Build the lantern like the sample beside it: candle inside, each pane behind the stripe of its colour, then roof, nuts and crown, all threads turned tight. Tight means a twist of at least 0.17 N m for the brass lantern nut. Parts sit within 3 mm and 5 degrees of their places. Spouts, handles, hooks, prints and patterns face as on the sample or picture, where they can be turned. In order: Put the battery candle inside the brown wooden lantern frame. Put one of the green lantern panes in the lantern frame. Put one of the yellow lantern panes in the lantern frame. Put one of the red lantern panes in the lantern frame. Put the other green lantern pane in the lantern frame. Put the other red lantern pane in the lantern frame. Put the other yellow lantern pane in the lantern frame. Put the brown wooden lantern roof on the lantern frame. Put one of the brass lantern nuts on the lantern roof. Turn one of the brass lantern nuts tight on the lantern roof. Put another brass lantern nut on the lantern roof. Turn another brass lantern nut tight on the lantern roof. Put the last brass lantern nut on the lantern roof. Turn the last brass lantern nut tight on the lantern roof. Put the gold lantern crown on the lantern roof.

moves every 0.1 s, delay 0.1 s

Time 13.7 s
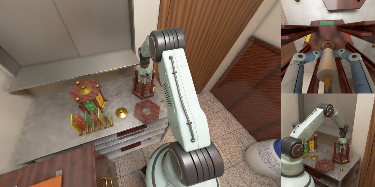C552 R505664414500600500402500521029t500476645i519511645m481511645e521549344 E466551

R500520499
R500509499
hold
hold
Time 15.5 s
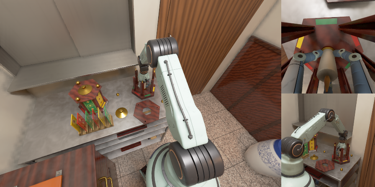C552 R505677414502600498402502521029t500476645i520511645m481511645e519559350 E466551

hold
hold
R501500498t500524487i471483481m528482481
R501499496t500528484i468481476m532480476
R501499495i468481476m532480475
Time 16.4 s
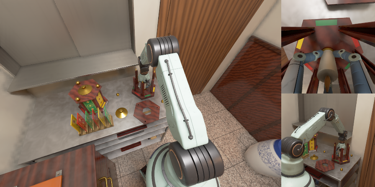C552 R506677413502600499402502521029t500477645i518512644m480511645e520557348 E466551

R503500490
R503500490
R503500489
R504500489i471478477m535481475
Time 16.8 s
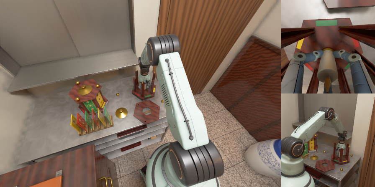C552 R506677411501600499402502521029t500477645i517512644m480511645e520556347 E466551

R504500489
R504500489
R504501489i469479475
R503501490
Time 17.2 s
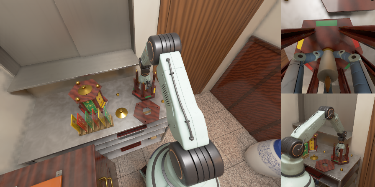C552 R507677409501600499402501521029t500478644i517513644m479511645e520554347 E466551

hold
R502500493
hold
hold
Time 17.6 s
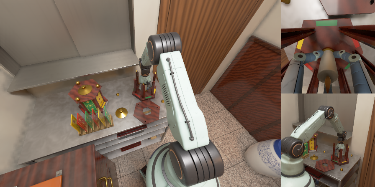C552 R507677408501600499402502521029t500478644i517513644m479511645e520554347 E466551

hold
hold
hold
hold
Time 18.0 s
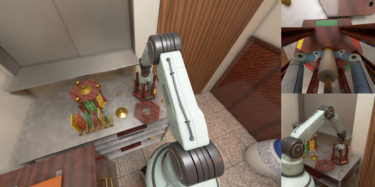C552 R508677407502600499402502521029t500478644i517513644m479511645e520554347 E466551

hold
hold
hold
R500501499t500521490i476483483m528485483
R500502500499500500500t500507497i491494496m510494496
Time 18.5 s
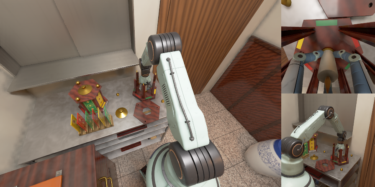C552 R508677407502600498402502521029t500478644i517513644m479511645e520554347 E466551

R499501501t500499500i501500500m499500500
R499499501t500497500i502502500m497502500
R500492501t500497500i502502500m497502501
R500482501m498501500
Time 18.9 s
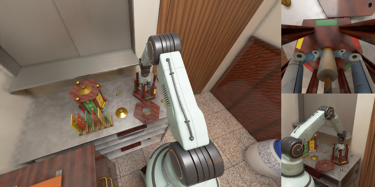C552 R507677407502600497402502521034t500474645i519514645m478512645e520554347 E466551

R500470500m499501500
R500461500i503501500m498501500
R500456500t500498501i505501501m498502501
R500456501t500497501i505501501m498502501
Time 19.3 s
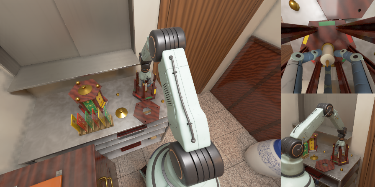C552 R507664408502600498402502521038t500473645i521515645m476513645e521547343 E466551

R500455501t500497501i504501501m498502501
R500457500i502500501
R500463500
R498471499m501500500
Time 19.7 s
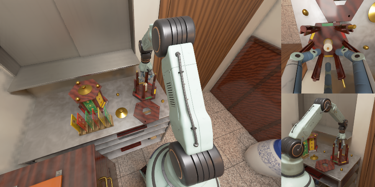C552 R507645408502600498402502521045t500470646i526516646m473515646e523538336 E466551

R489479489500498500500t500504499i494496498m506496498
R478484477500495500500t500503500i498498500m503498500
R469492466500493500500t500508498i490494497m509495497
R465500462500492500500t500502501i500500501m500500501
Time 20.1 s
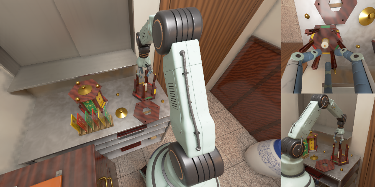C552 R502635403502600498402502517038t500472646i523514646m477513646e522532329 E466551

R463504460499491501500t500505499i493496498m506496498
R463504460499491501500t500500502i502501502m499501502
R463504460500492501500t500503499i495497499m504498499
R463504460500492501500t500498500i502501501m498502501
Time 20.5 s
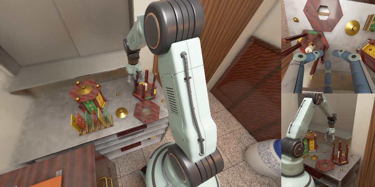C552 R489635388501600498400502506028t500477646i519511645m481511645e516526320 E466551

R463504460499492500500t500500501i501501501m499501501
R463504460499492500500t500499501i502501501m498501501
R463504460500491501500t500505498i493496497m506496497
R463504460500491501500t500503500i498499500m503498500
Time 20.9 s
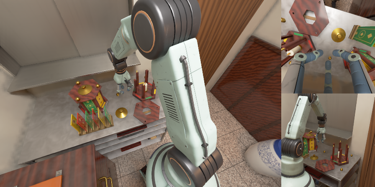C552 R471637368502600498400502492030t500476647i520511646m480512646e510523312 E466551

R463504460500492501500t500507498i492495497m508496497
R464504461499492501500t500502501i501500502m500500502
R464504461499492501500t500506498i492495497m507496497
R466505463500492501500t500499501i502501502m498501502
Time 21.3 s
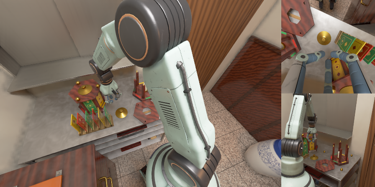C552 R455639350501600499402501479017t500482645i514508645m486509645e504522305 E466551

R476507474500494501500t500502499i497498498m502498499
R486509485t500497502i504503502m496502502
R494507494499499500500
Rt500498501
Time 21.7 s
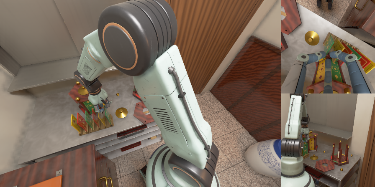C552 R444642338501600499404500471015t500483645i513507645m486508645e499523301 E466551

hold
hold
R500510500501499501500
R500519501t500505500i496497500m503498500
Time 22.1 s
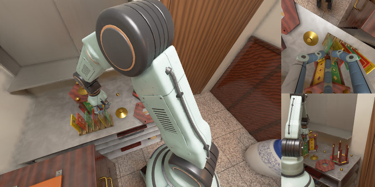C552 R443643338501600499404500471021t500481646i515509646m484509646e498523302 E466551

R500521501501499501500
R501519500t500505500i496497500m504498500
R501511500t500505500i495497500m504498500
Rt500505500m504498500
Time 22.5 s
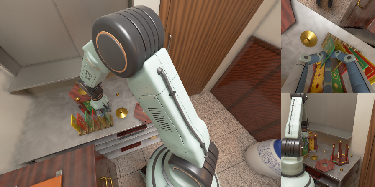C552 R444652338500600500405500469011t500487646i512506647m487507646e495526304 E466551

Rt500501500m504498500
Rt500499500i500500499m504497500
Rm504497500
Rm505497500
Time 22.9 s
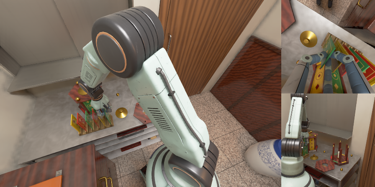C552 R444652338499600500405499469007t500487647i510506647m491506647e495527304 E466551

R500499500m505497499
R500490500t500507497i494496497m507496496
R500479500t500512494i487492493m512492491
R503469504500501500500t500516491i483490489m515490487
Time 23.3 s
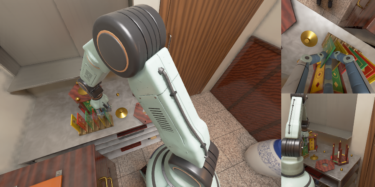C552 R444649338499600500405499469003t500488647i508505646m495504647e496526303 E466551

R507464510500502500500t500514492m515490488
R514465522500504499500t500514493
R520471533500506499500
R524477539499508499500
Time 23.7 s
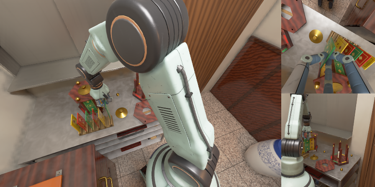C552 R448634345500600500404500474000t500489646i506504645m495504645e503521301 E466551

R525480540500508499500
R525482540500507499500
R525481541500507499500
R526482541500508499500
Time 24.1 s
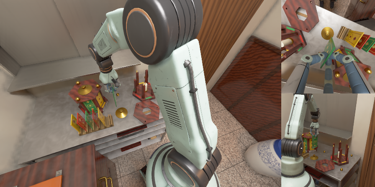C552 R457626360500600500401500483000t500489646i506504645m495504646e509520305 E466551

R526481541501508499500
R526481541501508499500
R525481541500508499500
R525481541500508499500
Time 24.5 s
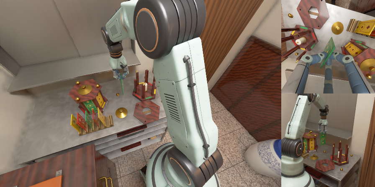C552 R470617380501600499400501497000t500489646i506504645m495504646e512522312 E466551

R526481542501508499500
R525482541501508499500
R525482540501507499500
R524482539500507499500
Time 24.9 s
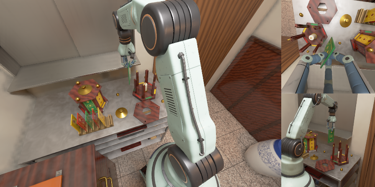C552 R481609399502600499400502509000t500489646i506504645m495504646e515527321 E466551

R521486534500507499500
R513498522
R506509510501502499500
R501508502
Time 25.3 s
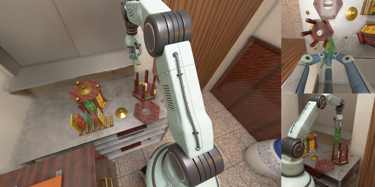C552 R489605411503600499401503517000t500489646i506504645m495504646e517534330 E466551

R500503500
hold
hold
R500501500
R500503499499500500500
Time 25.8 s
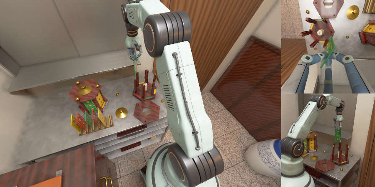C552 R489607411504600499402504517000t500489646i506504645m495504646e517535331 E466551

R500504499498500500500
R500505500
R500505501499500500500
R500505500
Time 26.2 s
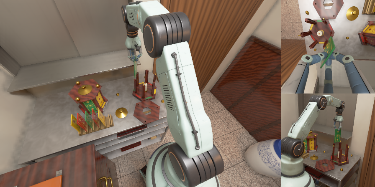C552 R489608411504600498402504517000t500489646i506504645m495504646e516535332 E466551

R500504500
R500504500
R500505500
R500505500
